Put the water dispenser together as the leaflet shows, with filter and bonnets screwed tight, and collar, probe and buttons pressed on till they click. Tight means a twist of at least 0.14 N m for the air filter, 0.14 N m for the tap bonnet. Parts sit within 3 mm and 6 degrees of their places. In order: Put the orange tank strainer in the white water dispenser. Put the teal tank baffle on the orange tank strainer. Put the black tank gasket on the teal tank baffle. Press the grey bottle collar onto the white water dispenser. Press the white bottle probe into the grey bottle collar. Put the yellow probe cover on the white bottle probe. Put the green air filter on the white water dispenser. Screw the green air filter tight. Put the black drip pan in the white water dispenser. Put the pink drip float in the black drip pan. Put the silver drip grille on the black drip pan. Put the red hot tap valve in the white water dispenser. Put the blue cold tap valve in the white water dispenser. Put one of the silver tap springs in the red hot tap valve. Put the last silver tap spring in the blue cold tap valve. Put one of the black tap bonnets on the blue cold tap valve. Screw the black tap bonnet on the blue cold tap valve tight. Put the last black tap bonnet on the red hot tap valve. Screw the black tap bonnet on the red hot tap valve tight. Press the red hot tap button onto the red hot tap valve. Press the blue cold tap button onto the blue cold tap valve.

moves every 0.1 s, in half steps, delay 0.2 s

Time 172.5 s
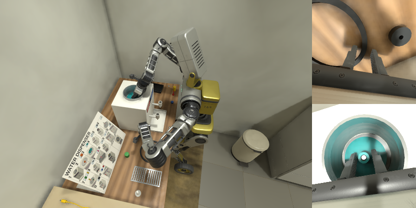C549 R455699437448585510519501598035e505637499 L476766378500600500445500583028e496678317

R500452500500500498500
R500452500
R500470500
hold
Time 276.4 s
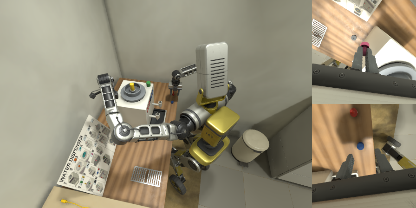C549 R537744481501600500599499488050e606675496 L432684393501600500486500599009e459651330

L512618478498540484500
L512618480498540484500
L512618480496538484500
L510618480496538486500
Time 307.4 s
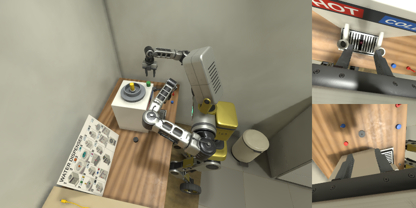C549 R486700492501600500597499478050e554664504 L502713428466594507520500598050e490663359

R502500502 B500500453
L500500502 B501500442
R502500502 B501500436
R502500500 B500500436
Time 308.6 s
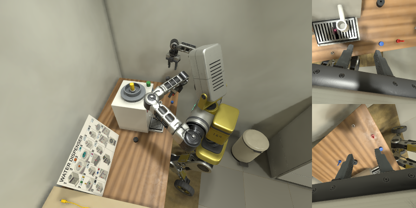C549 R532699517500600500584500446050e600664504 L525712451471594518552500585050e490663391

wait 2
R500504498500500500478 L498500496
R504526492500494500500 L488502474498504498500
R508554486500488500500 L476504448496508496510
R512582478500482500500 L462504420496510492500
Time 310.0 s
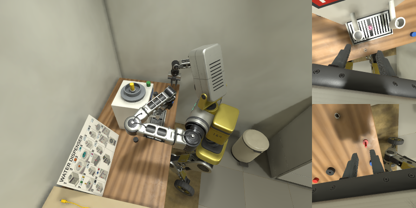C549 R537741505501600500597499474028e609677505 L506714409484598514564500576060e466669350

R502510498 L434520400492492492500
L426536412494488494500
R500500500 L420552430494484494500
L418568456494480494500
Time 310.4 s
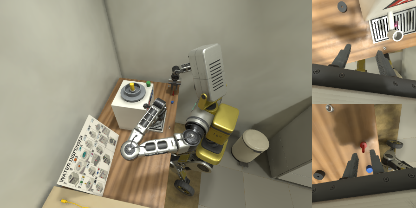C549 R538750504500600500598500482028e609678505 L493716386490599509562499578060e466674318

L420580480494476494500
L424590502496474494500
L428594518496470494500
L432596530496468494500
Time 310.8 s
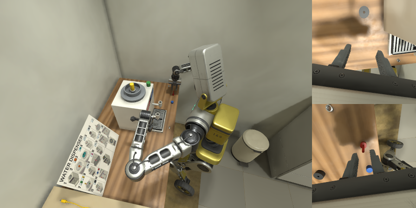C549 R538750504500600500598500481028e609678505 L476731376494600504550499587060e473681302

L438592538498468496500
L450578534500474496500
L464558528500480498500e490518538
L482530518500488500500
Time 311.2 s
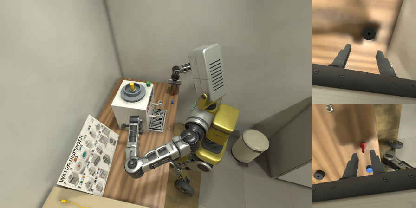C549 R538750504500600500598500481028e609678505 L461752381499600500529500596060e470689309

hold
L500500504
L500500502
R500502500
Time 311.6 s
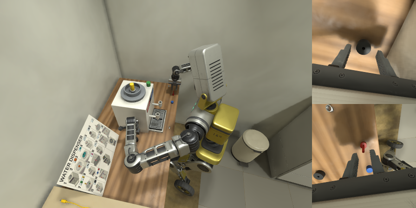C549 R538750504500600500598500481028e609678505 L456760384500600500519500598060e469692315

R498512500
R496526502
R498532502
R500532500
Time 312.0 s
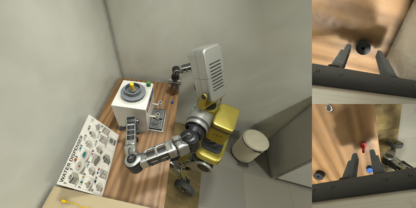C549 R538751504500600500598500481028e608679505 L456760384500600500519500598060e469692315

R500526500502502500500
R500520500
R500510500500500500500
hold
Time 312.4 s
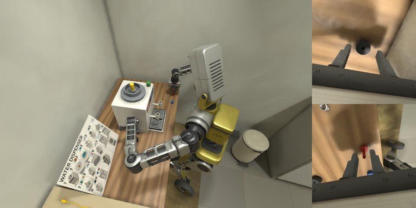C549 R538758504500600500598500481028e606680505 L456760385500600500519500598060e469692315

hold
R500500500500500500472
hold
hold
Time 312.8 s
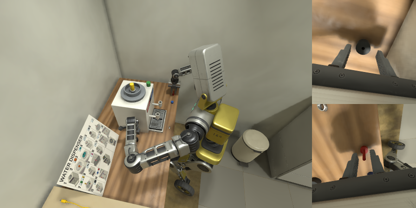C549 R538759504500600500598500481028e606681505 L456760385500600500519500598060e469692315

hold
hold
hold
R500484500
R500466494500498500500
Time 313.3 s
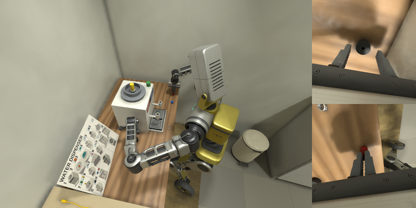C549 R538759504500600500598500481006e606681505 L456760385500600500519500598060e469692315

R494444468500486500500
R488428440500474500500
R480424422502466500500e480476502 Le500500500
R474430410500464500500e464472504
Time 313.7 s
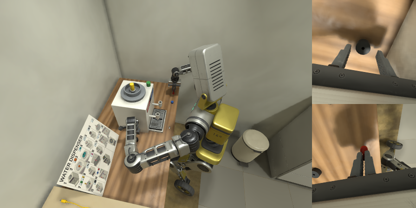C549 R537750499500600500599500488006e607679505 L456760385500600500519500598060e469692315

R470438404500464498500
R468442402500464498500
R466446400500464500500
R464448400500464500500
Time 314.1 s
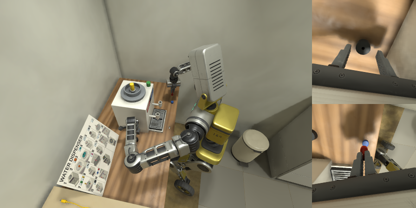C549 R531734479500600502599500516006e600674505 L456760385500600500519500598060e469692315

R460452398500464500500
R458454398498464500500e400466472
R456456398498464500500e402462464
R454460398498464500500
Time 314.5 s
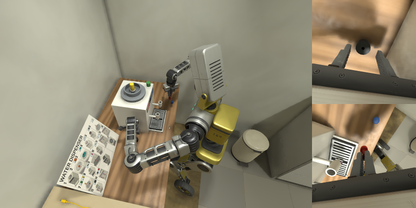C549 R523723456500600502591499542006e580668503 L456760385500600500519500598060e469692315

R452464398498464500500
R450468398498464500500
R444476398498464500500
R440484404498466500500
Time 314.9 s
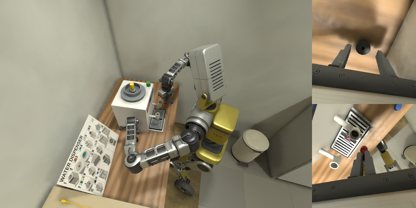C549 R513714434500600501575499566006e558661493 L456760385500600500519500598060e469692315

R446498424498472500500e438494432
R454510450498480502500
R472510478500488502500
hold
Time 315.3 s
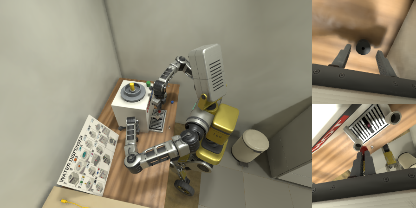C549 R501712415501600500558499582006e540659477 L456760384500600500519500598060e469692315

hold
hold
hold
R500500500
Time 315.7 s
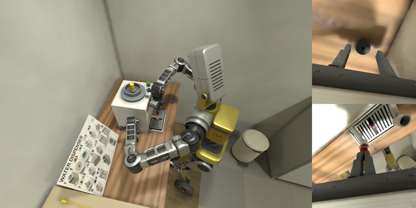C549 R499713413500600501555500584006e537660473 L456760385500600500519500598060e469692315

hold
R500502500498500500500
R500506500
R500508502
R500510502
R500512500
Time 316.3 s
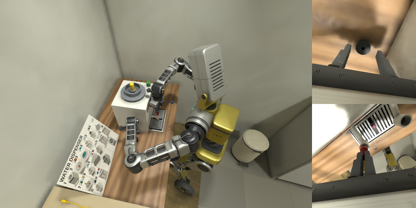C549 R498714413500600500555500584006e538660474 L456760385500600500519500598060e469692315

R502512500
R500512500
R500512500
R500512500
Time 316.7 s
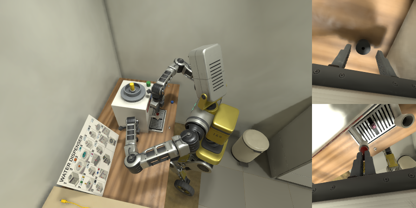C549 R499716413500600500555500584006e538661474 L456760385500600500519500598060e469692315

R500510500
R500510500
R500512500
R500512500
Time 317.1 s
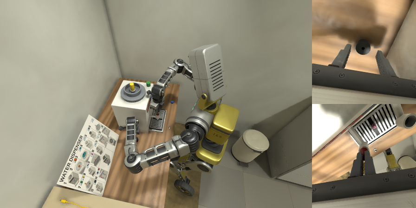C549 R499719413500600500555500584006e537663474 L456760385500600500519500598060e469692315

R500510500
R500510500
R500510500
hold
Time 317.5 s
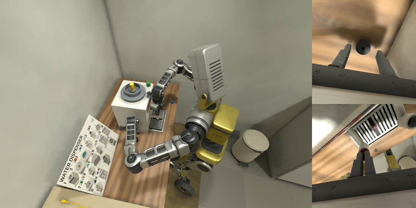C549 R499721413500600500555500584006e537664474 L456760385500600500519500598060e469692315

R500500500
hold
hold
hold
hold
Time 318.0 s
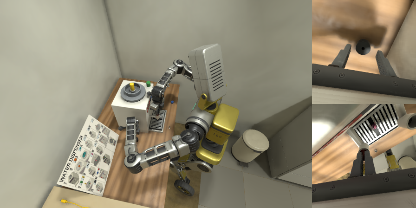C549 R499721413500600500555500584006e537664474 L456760385500600500519500598060e469692315

hold
R500500500500500500515
R500500500500500500512
hold
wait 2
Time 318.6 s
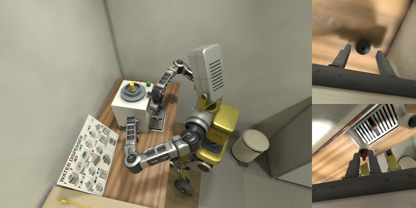C549 R499721413500600500555500584019e537664474 L456760385500600500519500598060e469692315

R500488500
R500470500
R512454518506504506500
R530446542512510516510
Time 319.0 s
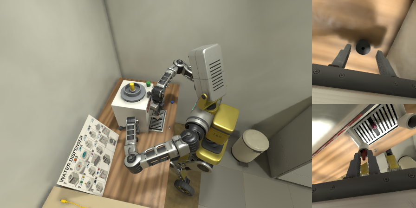C549 R499720413500600500555500584018e537664474 L456760385500600500519500598060e469692315

R538450570518516524500
R538462594522518528500
R528474610524518528500
R518484620524518526500
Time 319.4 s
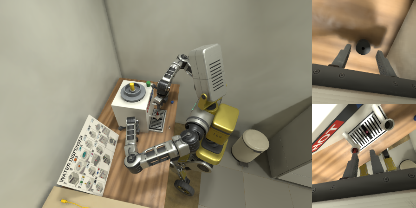C549 R504710422489599508561500579028e545656481 L456760385500600500519500598060e469692315

R508494622524518522500
R500502622524518520500e570504540
R492508620522518518500
R486512618520518516500
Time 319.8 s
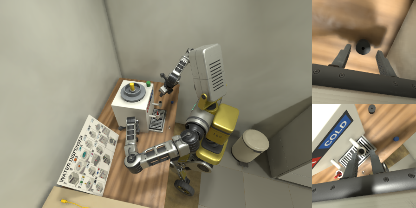C549 R508706448472592528571500570028e562653493 L456760385500600500519500598060e469692315

R480520618518516514500
R476526616516514510500
R470530610512514508500
R464536606508514506500
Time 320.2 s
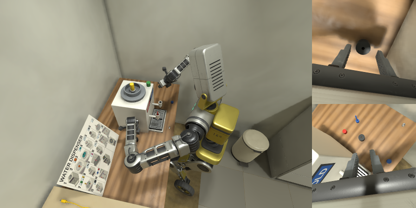C549 R505708474466582545580500560028e575658500 L456760385500600500519500598060e469692315

R460542602506512504500
R454548598504510500500
R446556588500510500500e466522494
R440562578498510498500
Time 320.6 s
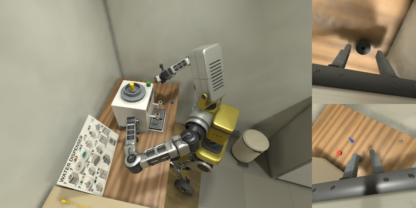C549 R498716498467577554586500552028e579664502 L456760385500600500519500598060e469692315

R432568562494508498500
R424574546492508496500
R420578524490508496500
R416580502488506496500
